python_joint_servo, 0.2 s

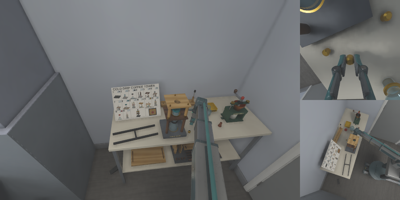R joints 23 80 149 150 6 -81 -94, 745 -274 54, 3 10 -99, 94 -34 0, 19. Torso joints 701. Camera 40 160 921, 76 -9 -64, -11 -99 0
arm.servo_j([0.408, 1.399, 0.149, 0.150, 0.105, -1.407, -1.645])
arm.gripper.move(0.019)
torso.move(0.701)

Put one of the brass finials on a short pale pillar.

arm.servo_j([0.408, 1.480, 0.145, 0.146, 0.104, -1.489, -1.636])
arm.gripper.move(0.009)
